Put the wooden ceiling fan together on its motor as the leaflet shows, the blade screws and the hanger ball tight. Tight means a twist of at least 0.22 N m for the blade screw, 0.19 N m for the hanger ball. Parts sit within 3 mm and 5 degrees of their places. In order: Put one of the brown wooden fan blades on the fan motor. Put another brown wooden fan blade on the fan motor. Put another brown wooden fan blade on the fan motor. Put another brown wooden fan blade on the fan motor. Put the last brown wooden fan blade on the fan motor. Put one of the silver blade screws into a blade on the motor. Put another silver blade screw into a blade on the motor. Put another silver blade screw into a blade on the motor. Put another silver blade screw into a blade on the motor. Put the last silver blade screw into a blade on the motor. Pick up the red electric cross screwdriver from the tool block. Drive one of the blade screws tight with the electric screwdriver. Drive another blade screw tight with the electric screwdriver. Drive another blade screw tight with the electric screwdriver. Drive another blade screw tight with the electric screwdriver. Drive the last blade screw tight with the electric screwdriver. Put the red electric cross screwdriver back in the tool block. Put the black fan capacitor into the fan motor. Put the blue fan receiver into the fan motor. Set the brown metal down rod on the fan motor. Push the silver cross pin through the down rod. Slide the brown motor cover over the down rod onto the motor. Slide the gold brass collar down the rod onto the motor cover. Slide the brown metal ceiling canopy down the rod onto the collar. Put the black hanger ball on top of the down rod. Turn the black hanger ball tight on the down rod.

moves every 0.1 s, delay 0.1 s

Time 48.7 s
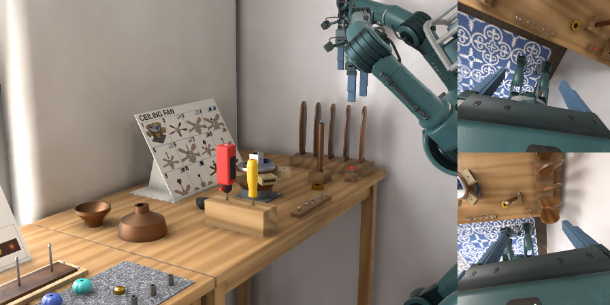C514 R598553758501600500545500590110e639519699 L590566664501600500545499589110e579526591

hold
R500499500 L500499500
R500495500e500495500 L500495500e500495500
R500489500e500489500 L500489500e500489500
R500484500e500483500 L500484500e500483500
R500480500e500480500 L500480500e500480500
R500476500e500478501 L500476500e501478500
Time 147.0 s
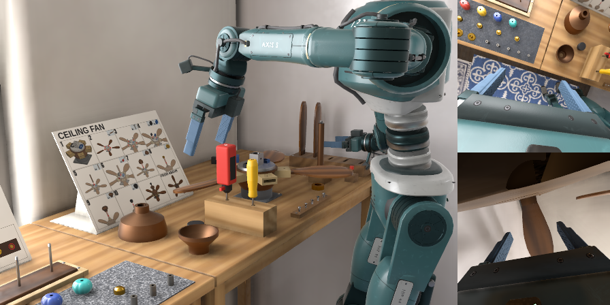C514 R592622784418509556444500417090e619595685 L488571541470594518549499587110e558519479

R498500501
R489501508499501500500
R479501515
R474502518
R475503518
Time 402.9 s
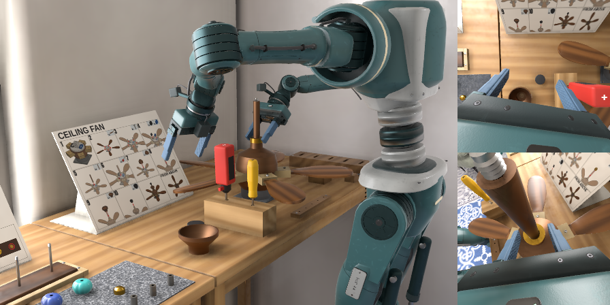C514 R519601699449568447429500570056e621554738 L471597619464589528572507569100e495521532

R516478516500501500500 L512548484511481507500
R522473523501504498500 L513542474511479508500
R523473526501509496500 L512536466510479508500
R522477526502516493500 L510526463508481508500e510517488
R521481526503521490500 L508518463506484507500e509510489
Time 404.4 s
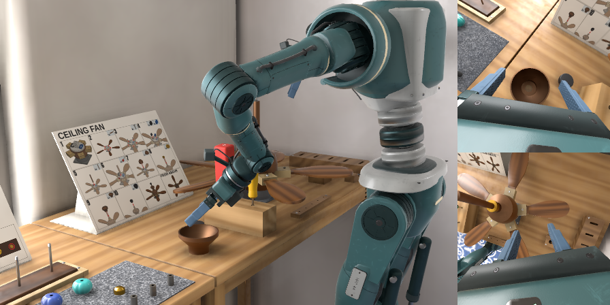C514 R550572734463593502510502599056e644531742 L480625594433572519525498597110e500540527

R505497504
R502499501501501499500
hold
R499500500
L500501500
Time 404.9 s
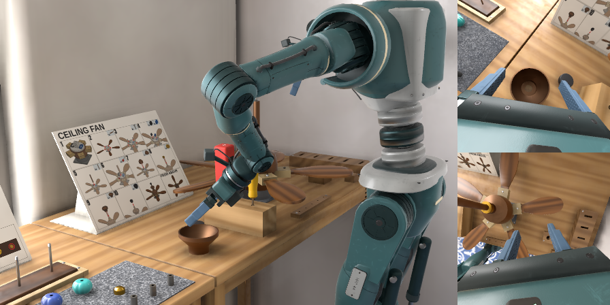C514 R552571736466594506516500599056e644530742 L480625594433572519525498597110e500540527

L499511500
L499521500
L499524500
L500522500
L500519500
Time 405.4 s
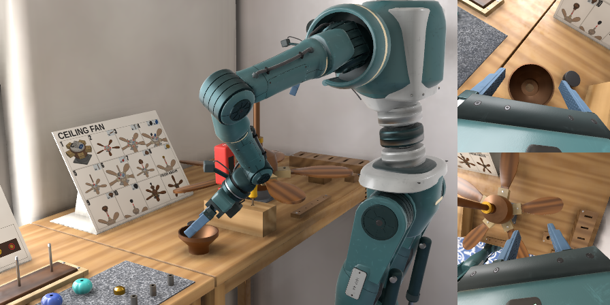C514 R551571736466594505516500599056e644530742 L479633594433572519525498597110e499543530

L500516500
L500509500e497503506
Re500497500
hold
hold
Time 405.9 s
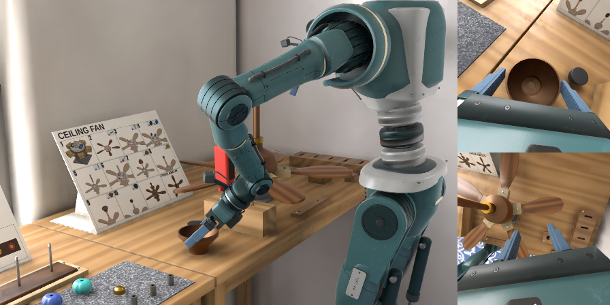C514 R551571736466594505516500599056e644530742 L479639594433572519525498597110e498547533

L500500500500500500460
L500500500500500500460
L500500500500500500460
L500500500500500500460
L500497500500500500490
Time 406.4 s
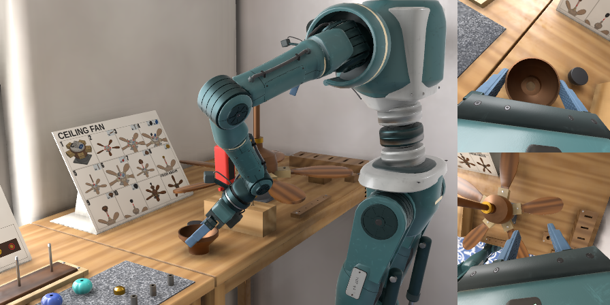C514 R551571736466594505516500599056e644530742 L479639594433572519525498597099e498546534

L500482500500500500490
L499464502500500500490
L497453510500501500500
L495451519500502501500
L493452528501503502500
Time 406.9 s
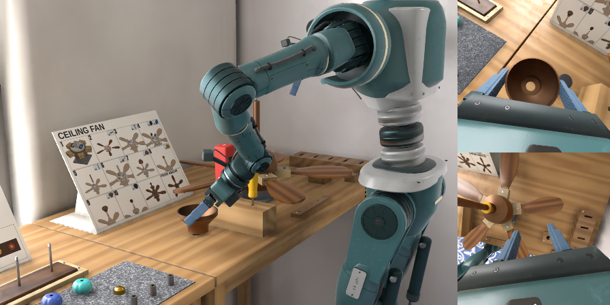C514 R551571736466594505516500599056e644530742 L478623597433572520526498596099e500540528

L491453533501503502500e492488508
L491455535501503502500e488487513
L492455536501504502500e488488516
L494455536501504502500e488488517
L495455537501504501500e487486522
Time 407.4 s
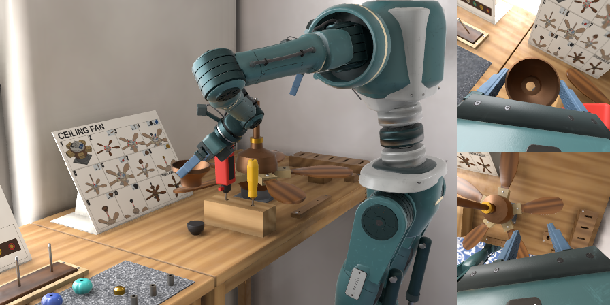C514 R551571736466594505516500599056e644530742 L474599615432569525533498594099e495533532

L496457538501504501500
L497458539501504501500
L499458540501504501500
L501458541501505501500
L503460541501505501500e491481533
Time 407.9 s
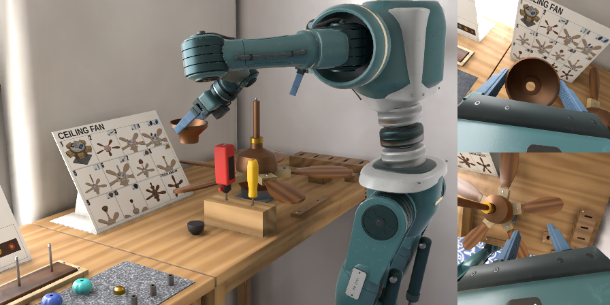C514 R551571736466594505516500599056e644530742 L472576635433567531540497592099e488526546

L505462542502505501500e493480537
L509463544501506501500
L512465545501507501500
L516467545501507500500
L520471545500508500500e502483541
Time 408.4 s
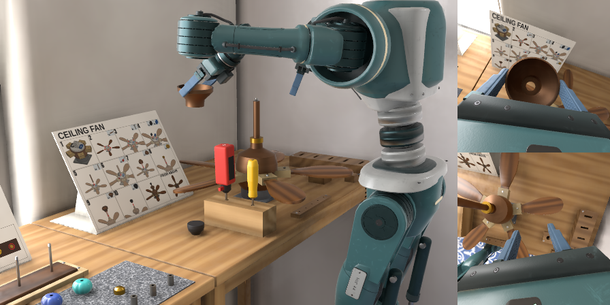C514 R551571736466594506516500599056e644530742 L476556659436566539550496587099e484517565

L525475546500509500500e504484541
L529479546500510500500e506488540
L535485545500511499500e509489541
L539492542499511499500
L543500538498512499500
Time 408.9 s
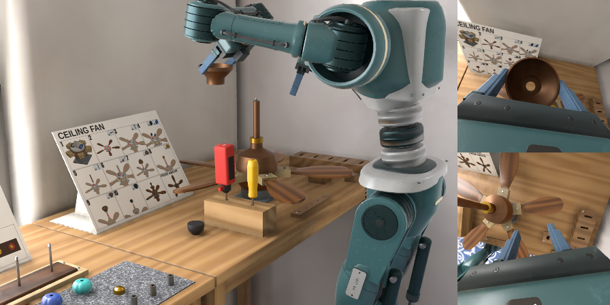C514 R551571736466594505516500599056e644530742 L492545683445567549564497577099e487509587

L546507534498513499500
L546514529498512499500e513503533
L543516523498511499500e513504529
L536515517498510499500e511506523
L527512513499507499500e508505516
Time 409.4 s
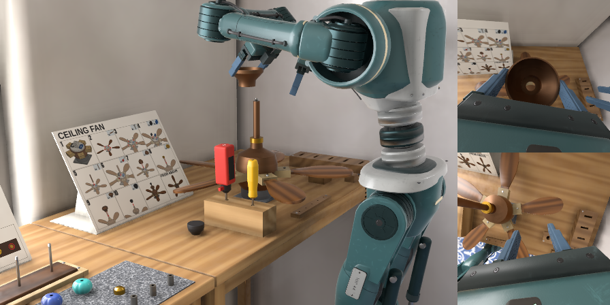C514 R551571736466594505516500599056e644530742 L515551699457570557579498561099e493510606

L514506507500504500500
hold
hold
hold
L500508501
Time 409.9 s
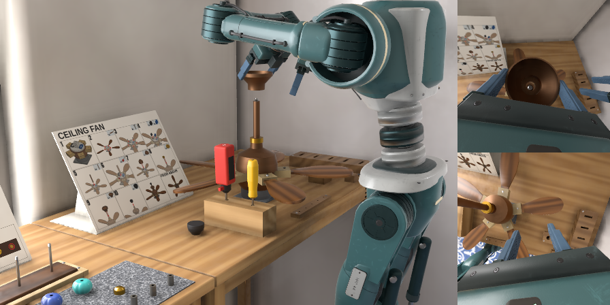C514 R551571736466594505516500599056e644530742 L520553702460571559582498557099e495511611

L500516501499499499500
L500518501
L500514501
L500510501
L500508500
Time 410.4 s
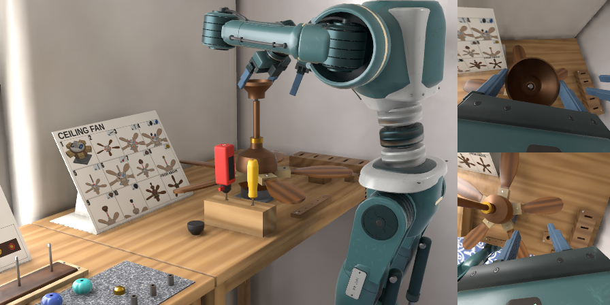C514 R551571736466594505516500599056e644530742 L520560703461571558582498558099e495515612

L500509500
L500509500
L500506500
hold
hold
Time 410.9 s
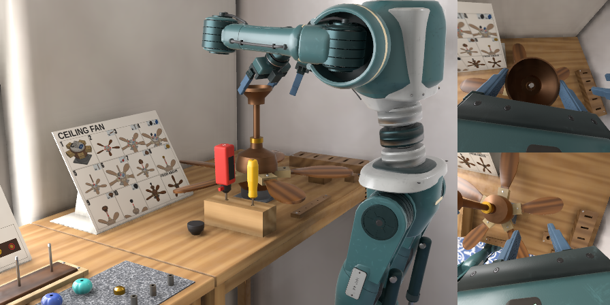C514 R551571736466594505516500599056e644530742 L520564703461571558582498558099e495518612

hold
L500515499
L500531499e501514503
L500540500e501518503
L500542500
L501539499
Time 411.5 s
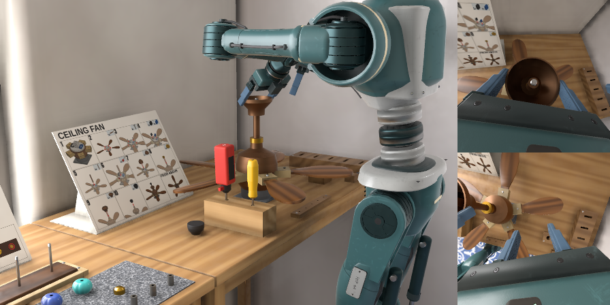C514 R551571736466594505516500599056e644530742 L520572702461571558582498558099e495523613

L501531499
L501523499
L500515499
L500507500
hold
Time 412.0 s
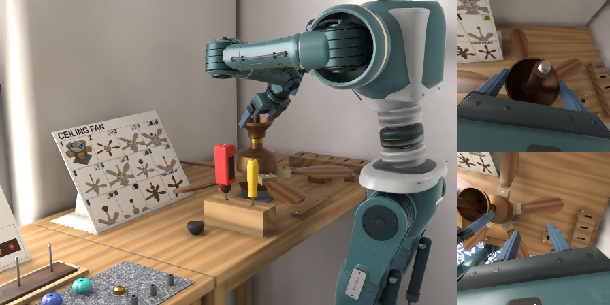C514 R551571736466594505516500599056e644530742 L521590702461572558582498558099e496532613

hold
L500501500500500500511
hold
hold
hold
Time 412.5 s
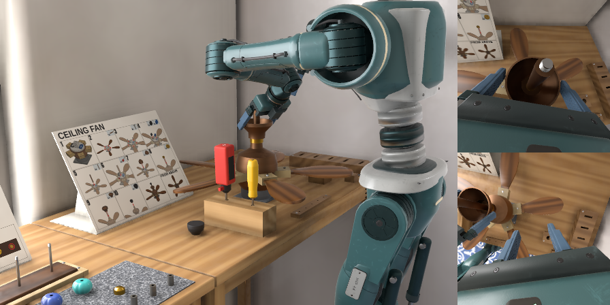C514 R551571736466594505516500599056e644530742 L521591702461571558582498558110e496533614

L504493494e498493498
L510481484e496486496
L513468477e493480492
L513459475e493477491
L504452480502499501500e492475487
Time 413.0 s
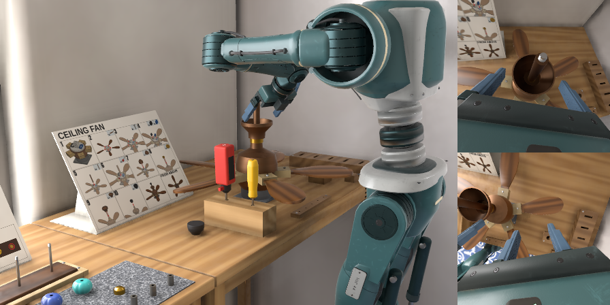C514 R551571736466594505516500599056e644530742 L525581695461571558582498558110e495528612

L492449488503499502500e492472484
Re500497500 L480449490503499501500e490473477
L472454486502498500500e487477468
L466462479500497498500e486480460
L462471473498497496500
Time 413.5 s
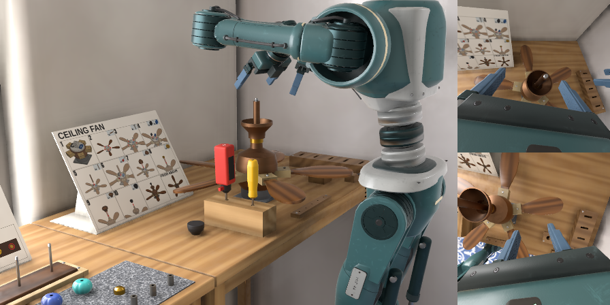C514 R551571736466594505516500599056e644530742 L517556687458568560580496559110e490514600

L459477469496497495500
L457485466495497495500
L458492464495497495500e495498451
L458497462494496494500e498499452
L458502461493496493500
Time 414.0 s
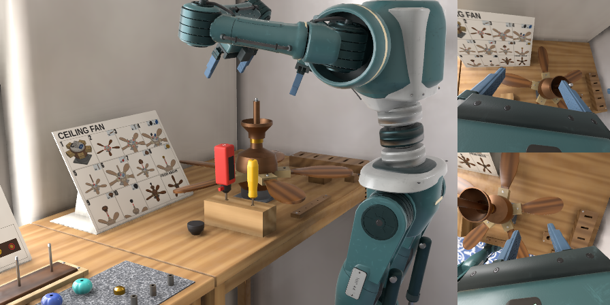C514 R551571736466594505516500599056e644530742 L495547669462576552576494564110e485510574

L459507461492496492500
L461512461492496492500
L463517461491495492500
L465523460491495492500
L468528461491496492500e505509478
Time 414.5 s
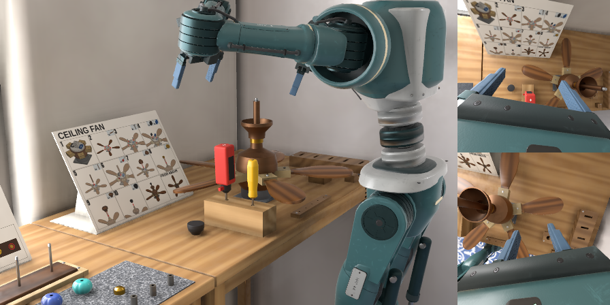C514 R551571736466594505516500599056e644530742 L474553648470588538570493571110e486514554

L473534463491496492500e505508481
L478539465490495491500e504508486
L483545468490495491500
L489548473491496492500
L497551478492497493500
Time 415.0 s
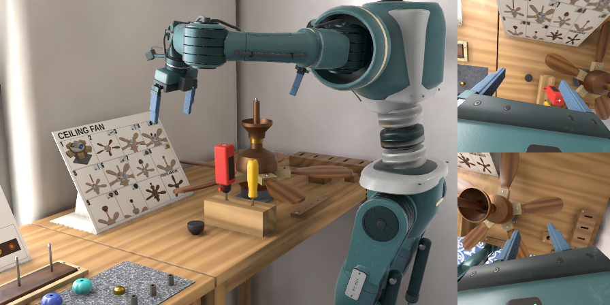C514 R551571736466594505516500599056e644531742 L462573629483596520563495577110e489520545

L503553483493497494500
L509555488494497494500
L513555492494497495500e498515508
L517553496495498496500
L520552499496498496500
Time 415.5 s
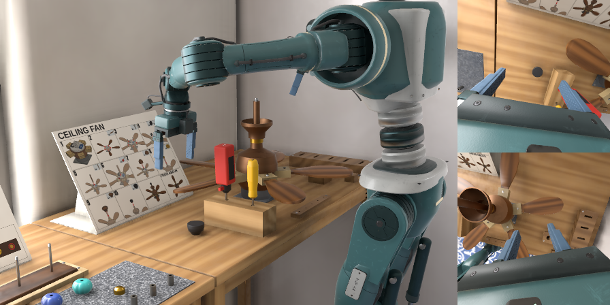C514 R551571736466594505516500599056e644530742 L466602622494600508559497581110e488529546

L522551500496498496500
L521548501496499497500
L518541501497499498500
L514532500498499498500e500512511
L509520500
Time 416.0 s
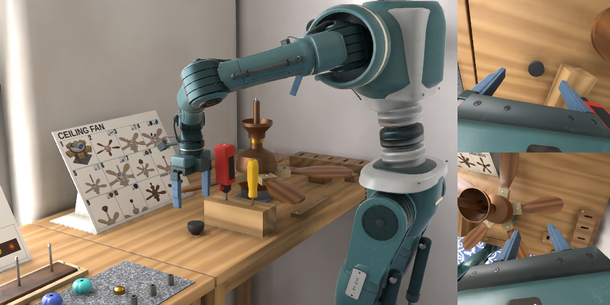C514 R551571736466594505516500599056e644530742 L477627622500600501556499583110e488540553

L503509500
hold
hold
hold
L500510502500500500460
L499521504
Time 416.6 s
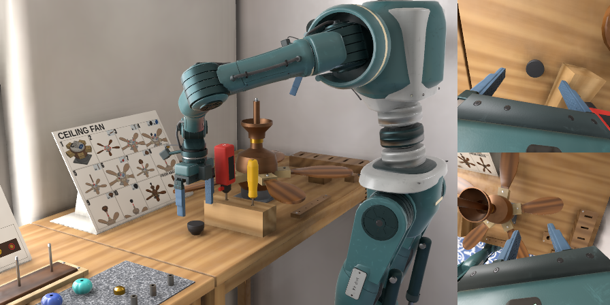C514 R551571736466594505516500599056e644530742 L478631622501600501556499583110e488542555

L499525503
L500523501
L500519500
L500515500
L500509500
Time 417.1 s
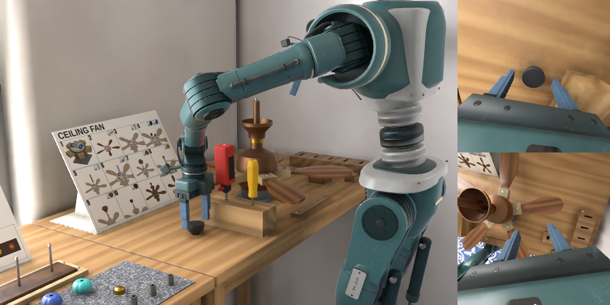C514 R551571736466594505516500599056e644530742 L478642623501600501556499583072e489548560

hold
hold
hold
L500499500500500500460
L500500500500500500460
L500500500500500500460
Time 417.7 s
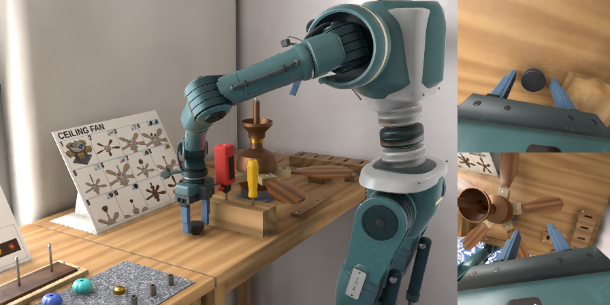C514 R551571736466594505516500599056e644530742 L478645623501600501556499583066e489549560

L500500500500500500460
L500500500500500500460
L500500500500500500490
L500491500500500500490
L500474500500500500490
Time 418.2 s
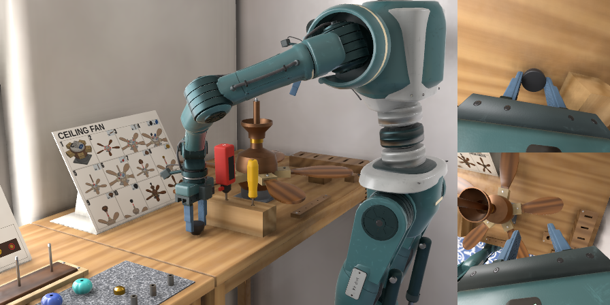C514 R551571736466594505516500599056e644530742 L478645623501600501556499583044e489549560

L494462504e495479493
L486459511501500500500
L477461519501499500500
L469465525501499500500
L467468528501499501500
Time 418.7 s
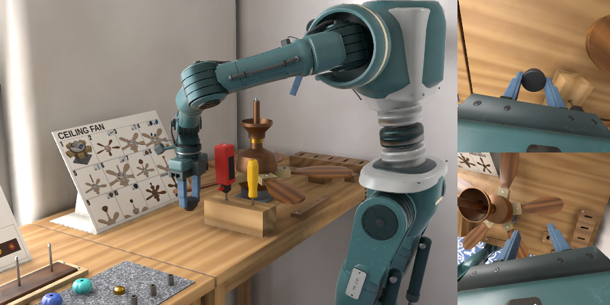C514 R551571736466594505516500599056e644530742 L472627627500600502556498583044e487541559

L469468530501499501500
L472467533502498501500e497487529
L477466535
L485466537501499501500
L493465540501499501500
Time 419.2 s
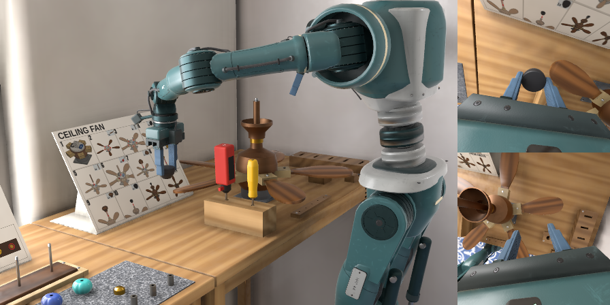C514 R551571736466594506516500599056e644530742 L456609644499600504554497584044e485535574

L501465541501499501500
L509466541
L517468539501500500500
L523470538e508484528
L528472535e508482527
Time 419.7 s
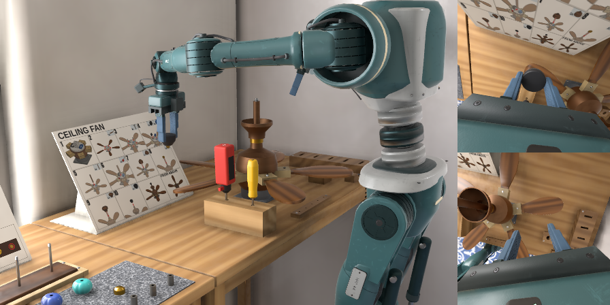C514 R551571736466594505516500599056e644530742 L458591665499600506553496585044e487529593

L532473533e509486525
L536474531e510488522
L539475529
L540477527500501499500
L542477525499501499500
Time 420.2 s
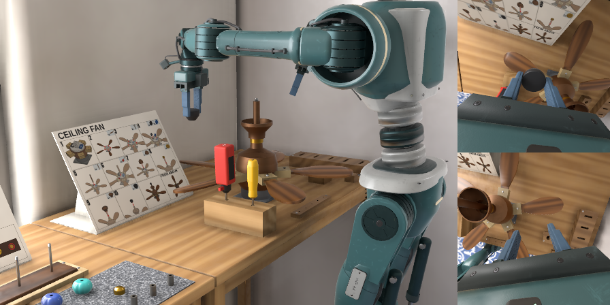C514 R551571736466594505516500599056e644530742 L475577683498600506553496585044e491521606

L543478522
L545478521499501499500
L545478519499501499500e516485519
L545476516499501499500
L544476513498501499500
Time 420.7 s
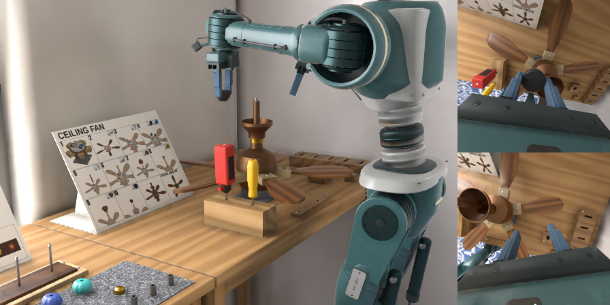C514 R551571736466594505516500599056e644530742 L498565695500600504554496584044e499515618

L542476511498502499500
L536479508498502500500
L529483505
L518489503
L508495502
